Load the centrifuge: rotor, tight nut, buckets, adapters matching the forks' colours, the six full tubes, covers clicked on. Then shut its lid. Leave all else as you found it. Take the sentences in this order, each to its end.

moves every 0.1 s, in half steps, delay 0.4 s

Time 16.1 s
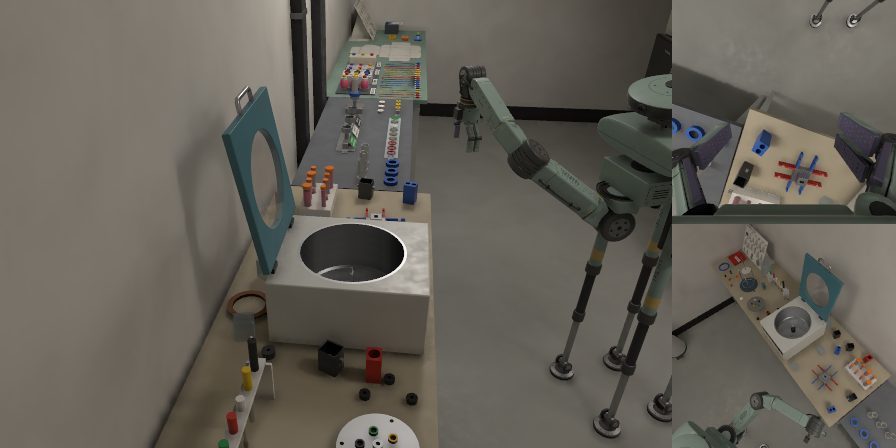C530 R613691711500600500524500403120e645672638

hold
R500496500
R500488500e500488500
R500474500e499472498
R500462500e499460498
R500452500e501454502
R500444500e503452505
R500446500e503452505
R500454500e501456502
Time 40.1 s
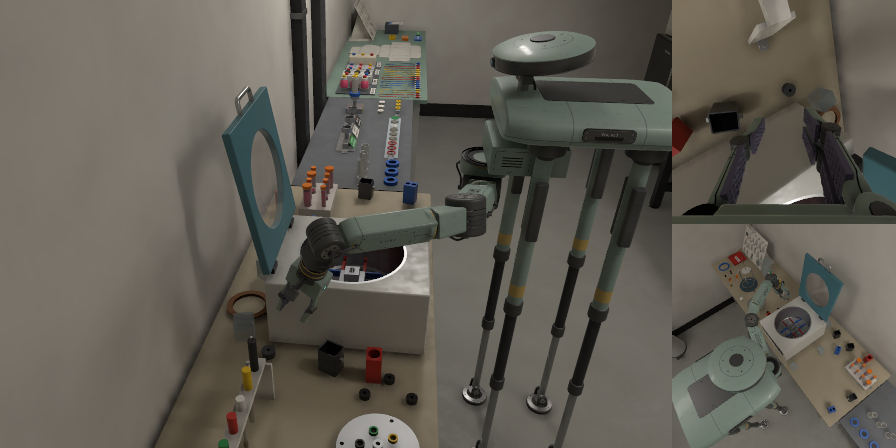C530 R475707505469592524416462540049e574660532

R490520494515462494500
R488518500515464494500
R487520505516464493500
R487520510516464493500
R488520512516464493500
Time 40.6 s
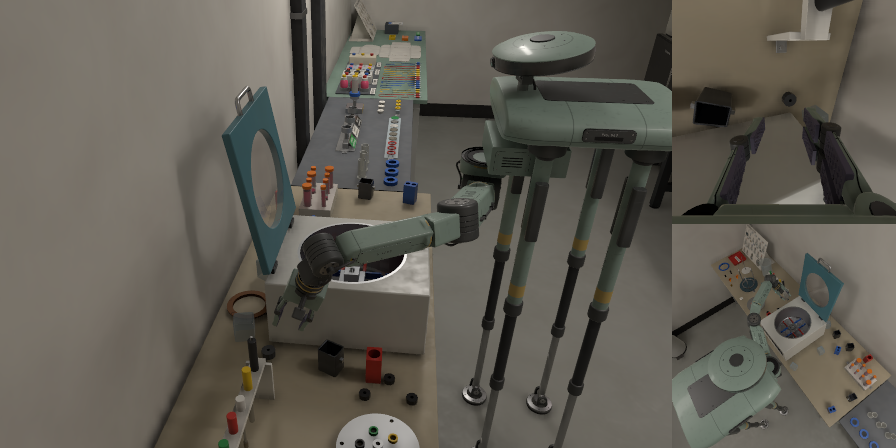C530 R473713502467591525407464504049e571663532

R489520513516464493500
R487520513516466493500
R488520512515466491500
R487518513515466491500
R488518514516464493500
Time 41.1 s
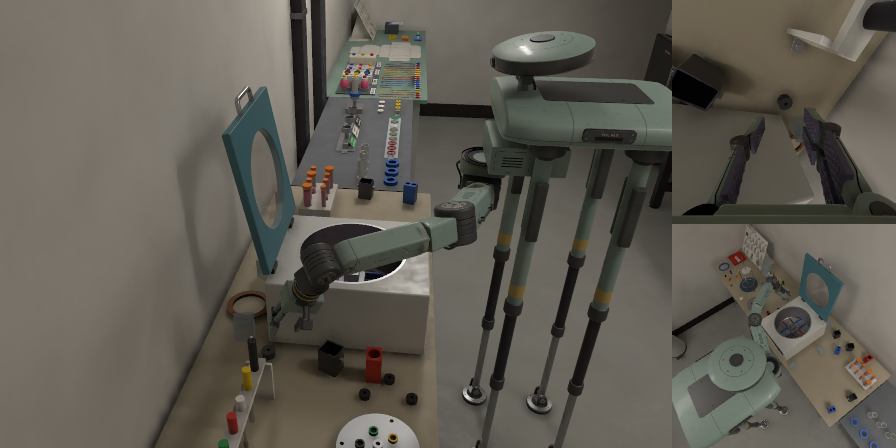C530 R470718503464589527409473469049e570665532

R488520514516464493500
R490522511516466493500
R488524512518468491500
R490534511515472494500
R492540507509480495500
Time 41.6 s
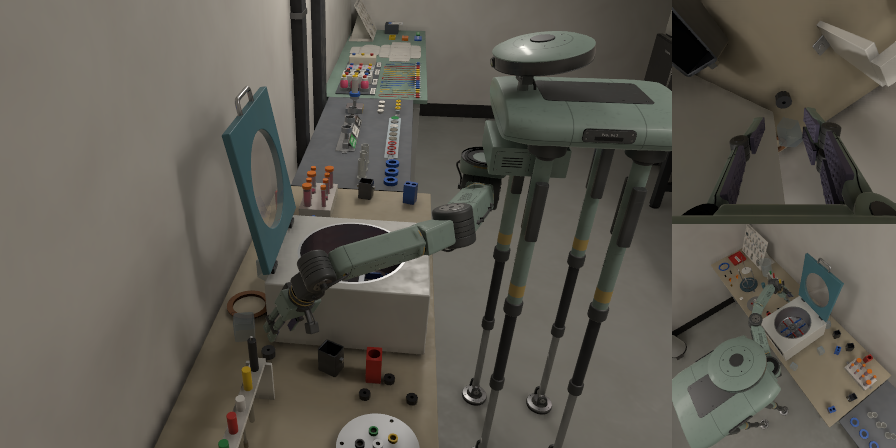C530 R466723507462588529422487439049e569666532

R498532504505488497500
R498516501
hold
R502502499
R500502500
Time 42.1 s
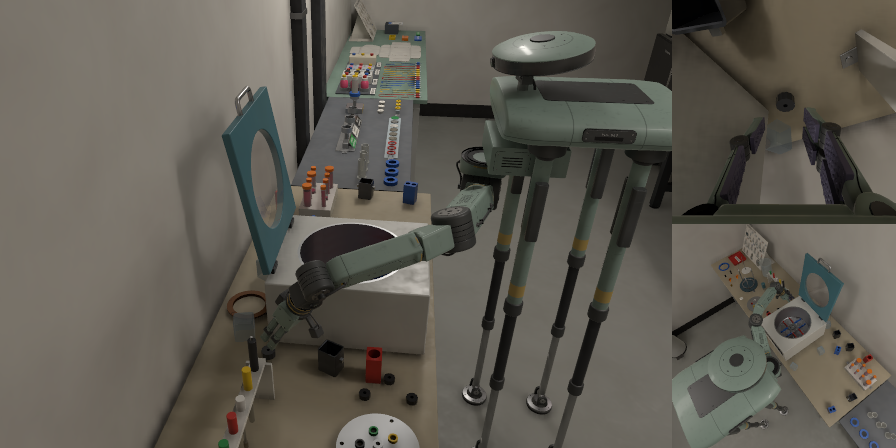C530 R464731510460587530439500421049e569670531

hold
hold
hold
R490516503
R480534510
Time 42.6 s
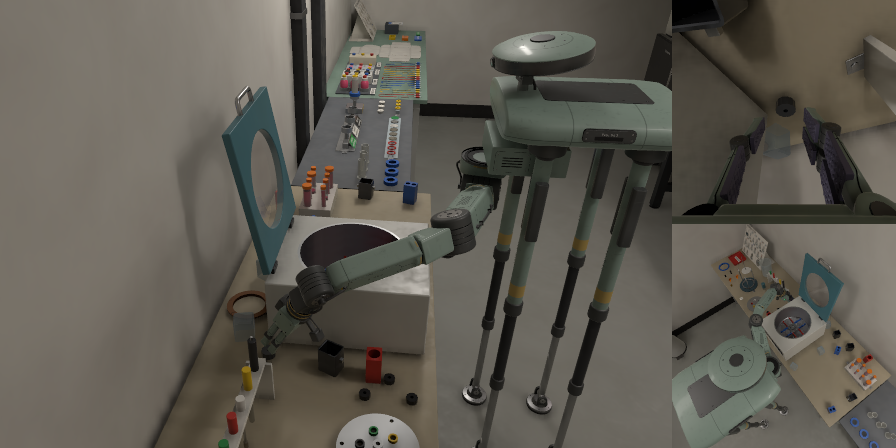C530 R464732510460587530440500420049e569670531

R472548516
R472548516
R479544515
R482538513
R489524509
R495510503
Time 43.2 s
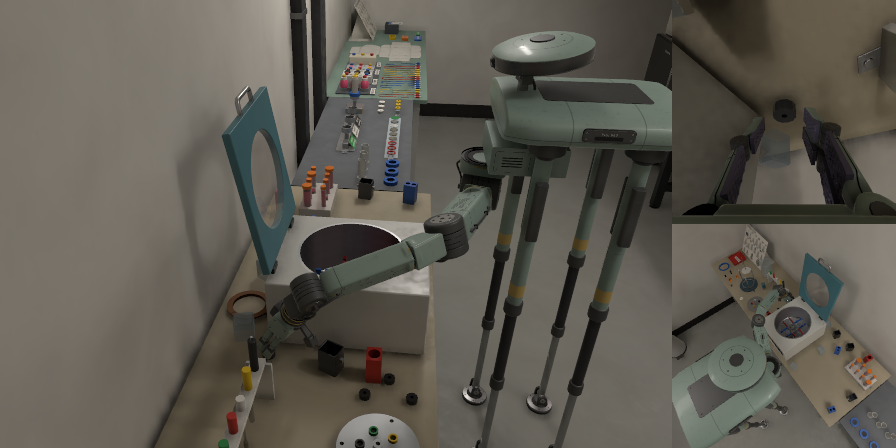C530 R459741512460587530439500420049e564675533

hold
R500500500500500500473
hold
R500498500
hold
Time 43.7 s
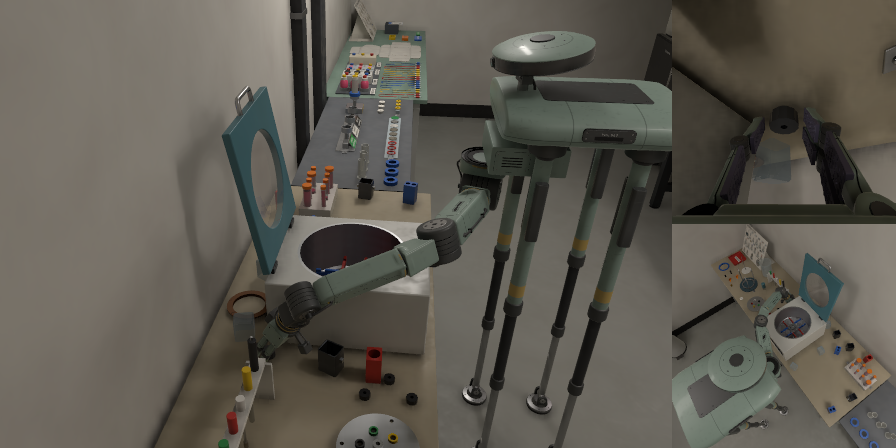C530 R457746514460587530440500420049e562678534

hold
hold
hold
hold
hold
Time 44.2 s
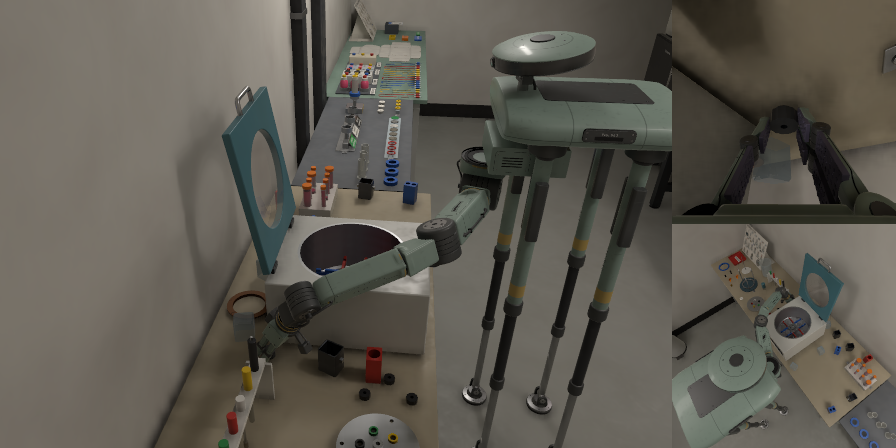C530 R456746514460587530439500420033e562678534

hold
R500476500
R500448500
R502416499
R500398500
R500386500
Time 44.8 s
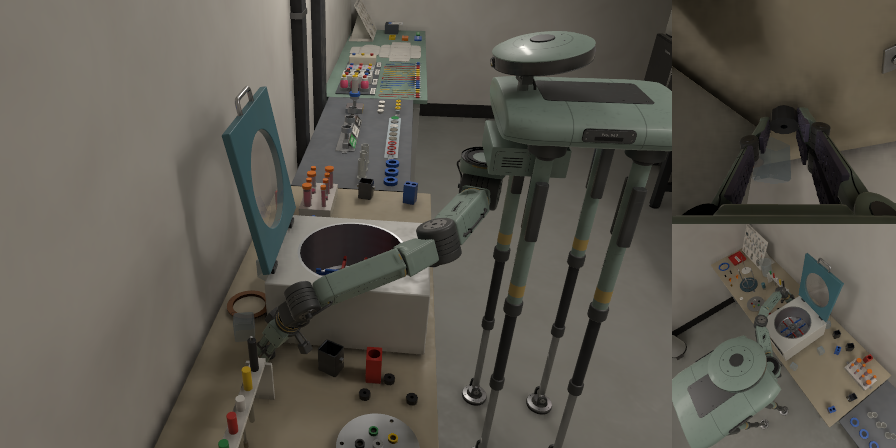C530 R456745514460587530440500420032e562677534

R500388500
R502386496502498499500
R510398489502492499500
R528444469499480498500
R547494449498468497500e555464483
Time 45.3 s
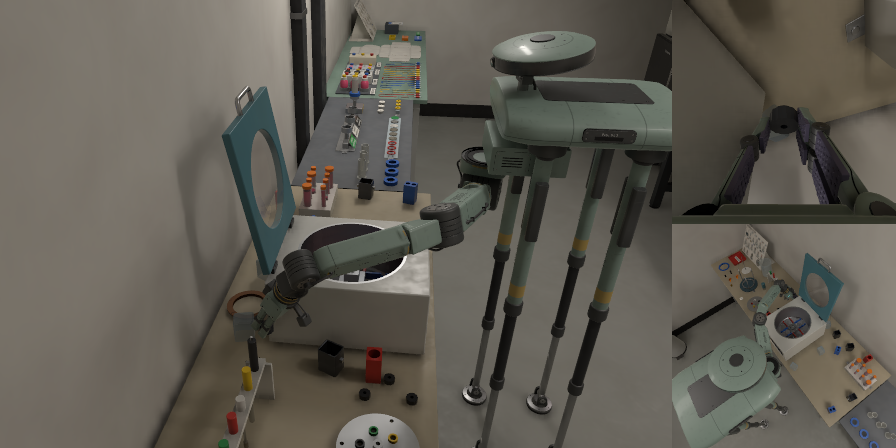C530 R457719514460587530440500420032e562665535

R555538440500462496500
R555558440498462497500
R556568441499460498500
R558566440499460498500
R555564440498462501500
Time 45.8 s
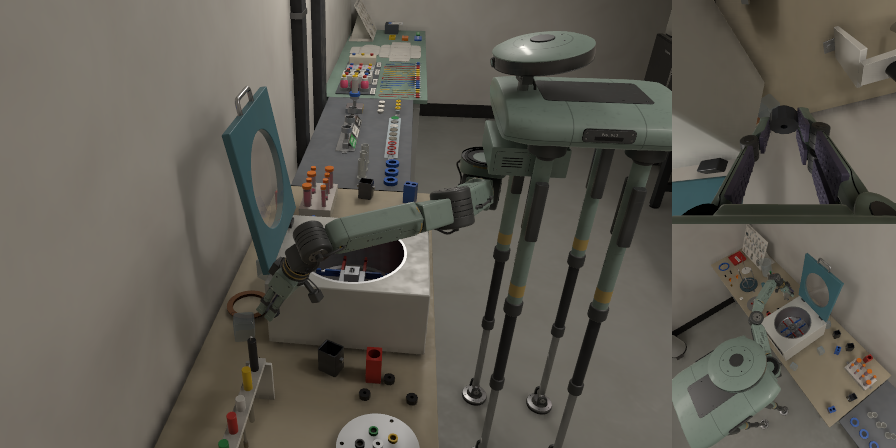C530 R465709505457588521457501410032e571655534

R553564441499462503500
R555570440499460503500
R552570443500462504500
R539566460500474504500
R527562475499484503500
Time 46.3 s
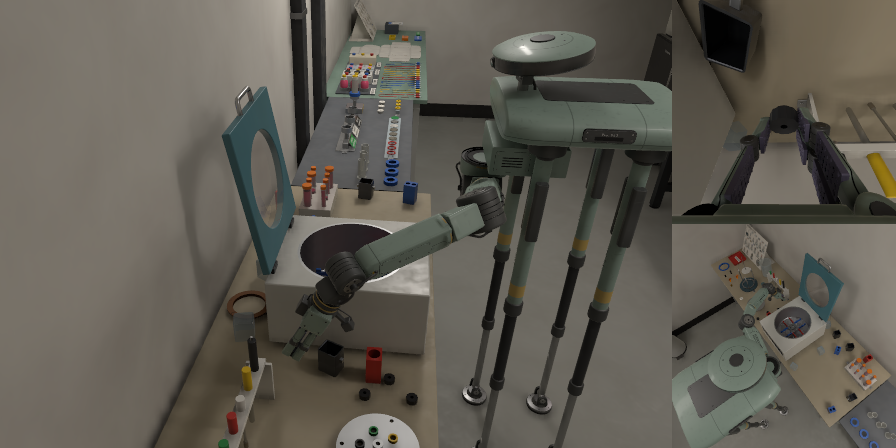C530 R479726489453588504491500400032e586655529

R510540489498492501500
R502518496
R500504500
R500502500
hold
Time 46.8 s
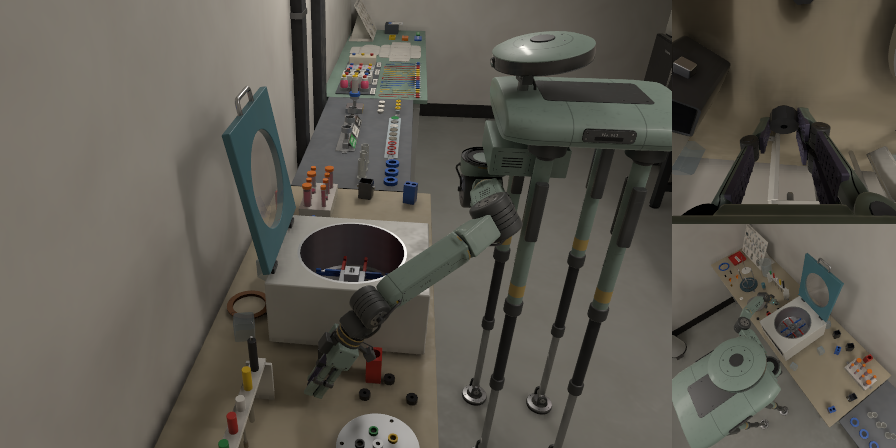C530 R488742479450586494513500401032e591659527

hold
hold
R503514501
R504526500
R503522501
hold
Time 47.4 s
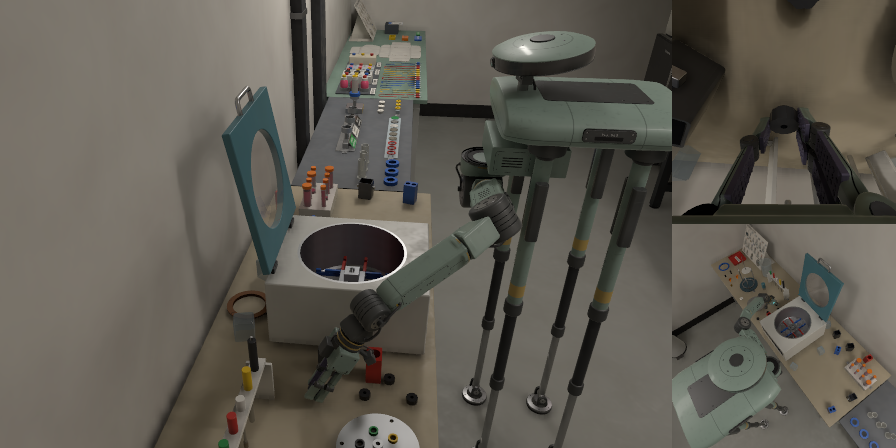C530 R488743479450587493513500401032e591659527

hold
R500502500502500499519
hold
hold
hold
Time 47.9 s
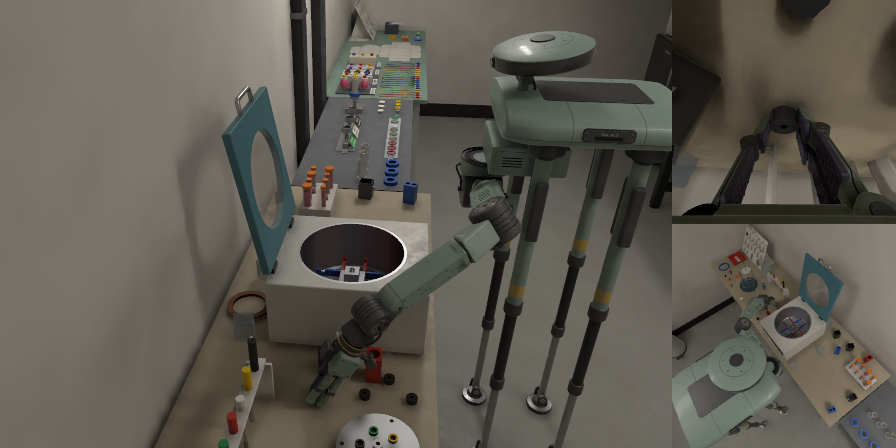C530 R488746479450587493513500401032e591661527

hold
hold
hold
hold
R510482501
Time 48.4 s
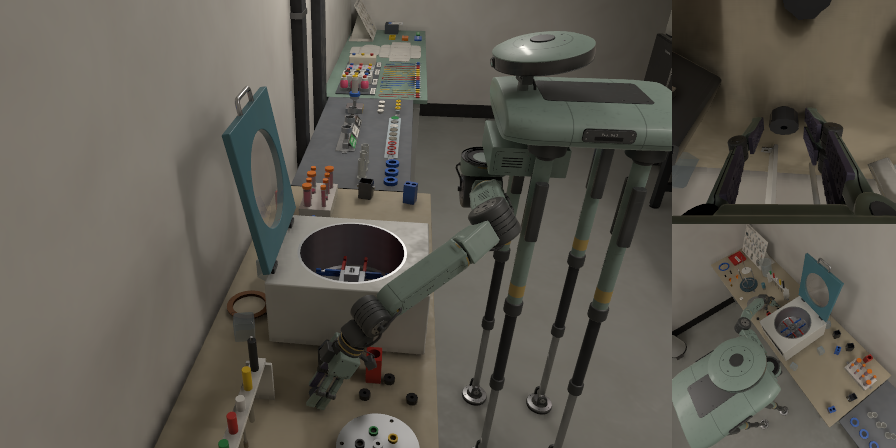C530 R488747479451587494513500401051e591661527

R520462502
R530436503
R529424506e540462509
R521410504501500490500e526472508
R510404501502500480500e496488505
R502406499504500472500e465498504
R500406500506500466500e441500507
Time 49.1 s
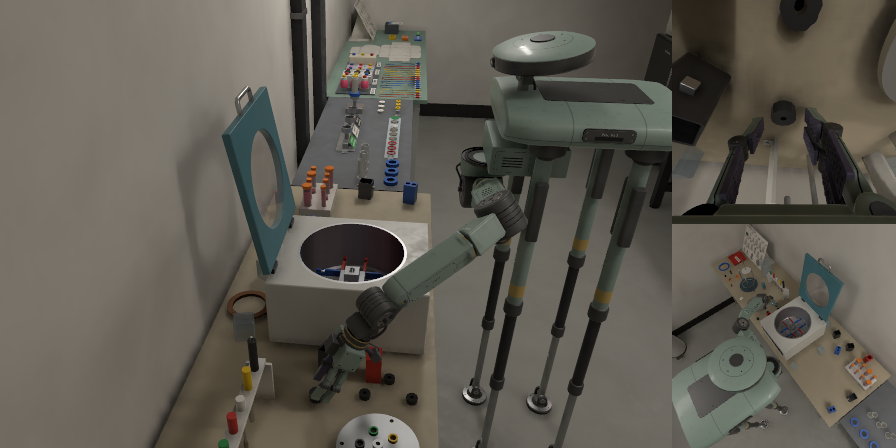C530 R493737480451587493513500401051e597653528

R500408500506500464500e422500514
R502408499506500464500e402494523
R502414499506500466500e390492535
R501414502504500467500e377498543
R501434502503500473500e385508545
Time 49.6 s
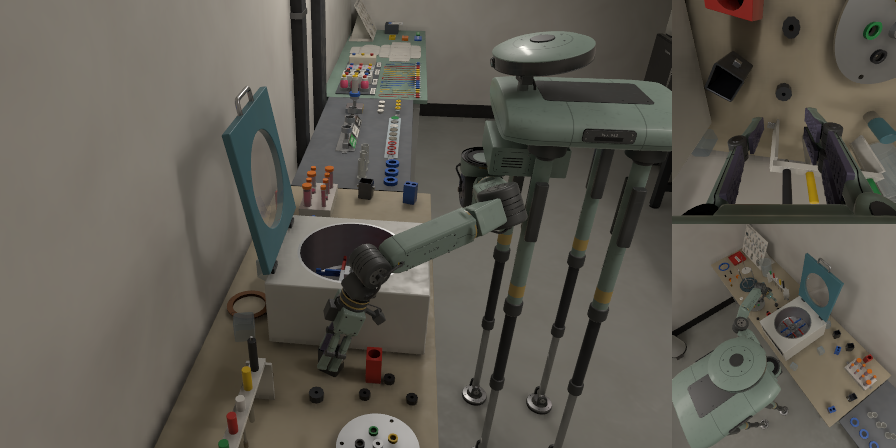C530 R495712480470595496513500401051e588651530

R498456501502500480500e392524550
R501472502502500487500e394528549
R500486504e432520534
R499492503e471508515
R501500502499500498500e493502500
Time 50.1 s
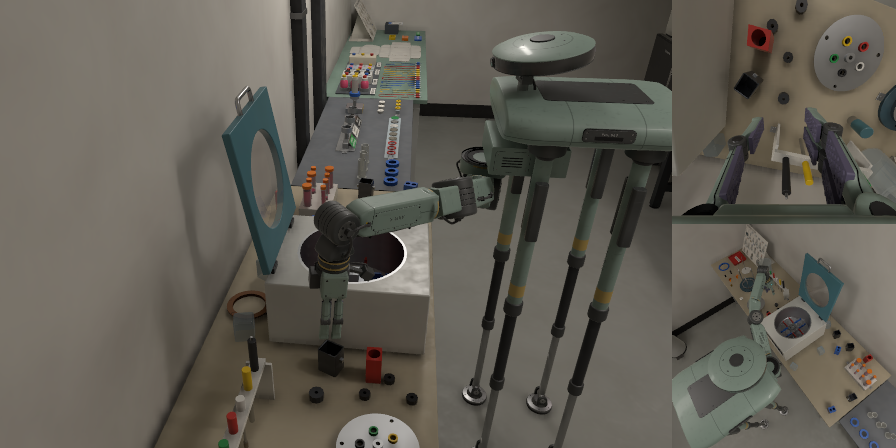C530 R496692480496600499513500401051e561652541

Re498502497
hold
hold
hold
B500498500
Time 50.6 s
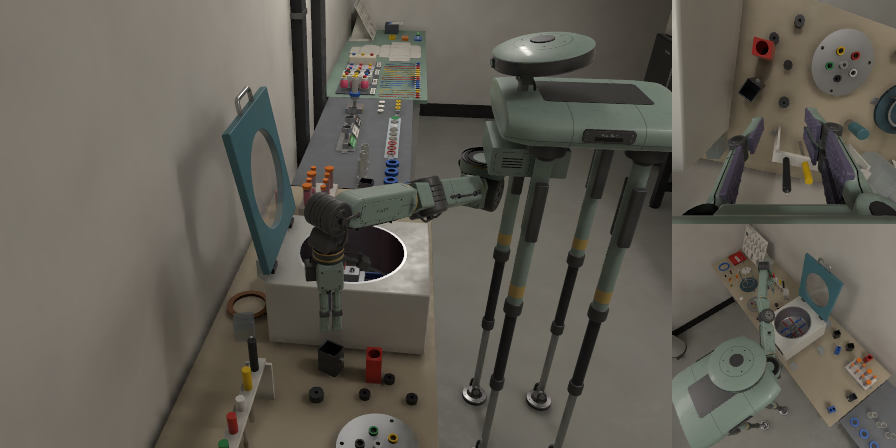C530 R496689480500600500513500401051e552655545

B501492500
B502483500
B503475500
B504473501
B503477501
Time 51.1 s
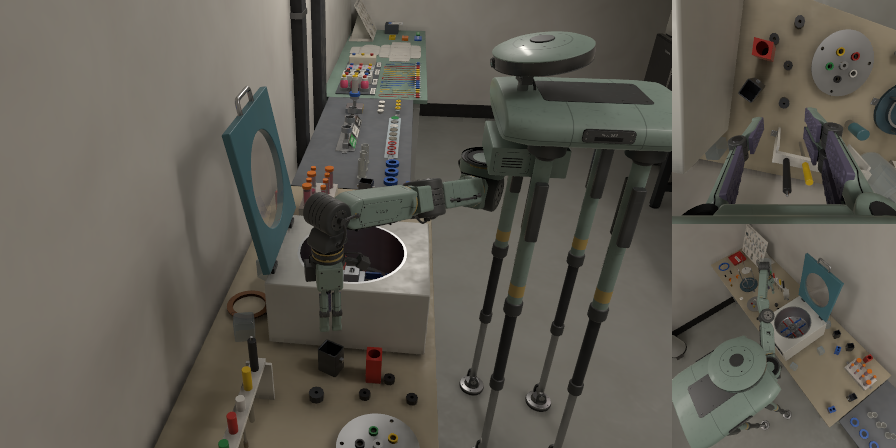C530 R496690481500600500514500401051e553655546

B502486500
hold
hold
hold
R500518493499500505497 B500499500
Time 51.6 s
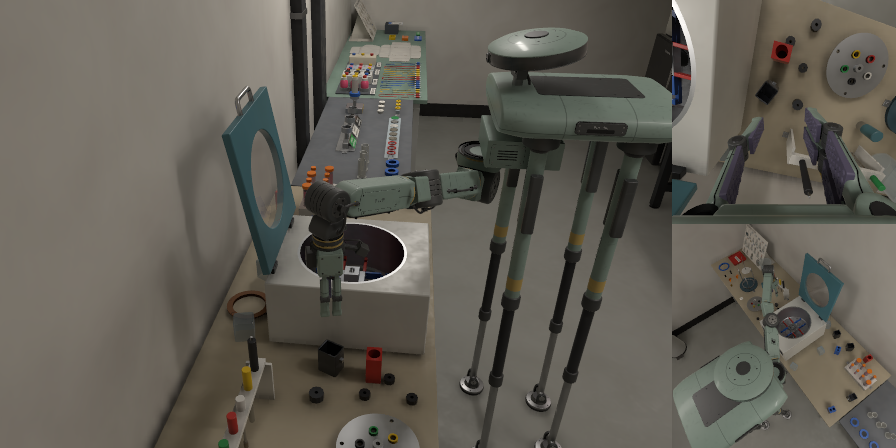C530 R496689493500600500514500401051e553655558

R500532488498500513500
R503552482498500520500
R500574477497500527500
R501592471496500533500
R501596471496500537500
